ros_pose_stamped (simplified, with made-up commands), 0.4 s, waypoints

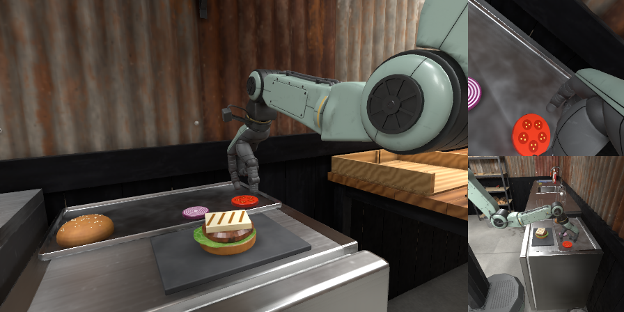R 702 -65 51, -14 1 -99, 98 -10 -14, 53, tips 20 7 148, 19 105 150, 8 52 90, -13 49 80. Camera 140 284 240, 86 -49 -16, -50 -86 -4
pose: {position: {x: 0.7020, y: -0.0653, z: 0.0505}, orientation: {x: -0.740, y: -0.669, z: 0.049, w: 0.053}}
gripper: {position: 0.0531}
thumb: {thumb_x: 0.0198, thumb_y: 0.0066, thumb_z: 0.1484}
index: {index_x: 0.0194, index_y: 0.1053, index_z: 0.1500}
middle: {middle_x: 0.0083, middle_y: 0.0523, middle_z: 0.0897}
ring: {ring_x: -0.0134, ring_y: 0.0486, ring_z: 0.0795}

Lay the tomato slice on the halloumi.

pose: {position: {x: 0.7002, y: -0.0628, z: 0.0350}, orientation: {x: -0.740, y: -0.669, z: 0.048, w: 0.052}}
gripper: {position: 0.0552}
thumb: {thumb_x: 0.0198, thumb_y: 0.0046, thumb_z: 0.1484}
index: {index_x: 0.0194, index_y: 0.1073, index_z: 0.1499}
middle: {middle_x: 0.0083, middle_y: 0.0523, middle_z: 0.0898}
ring: {ring_x: -0.0134, ring_y: 0.0480, ring_z: 0.0793}
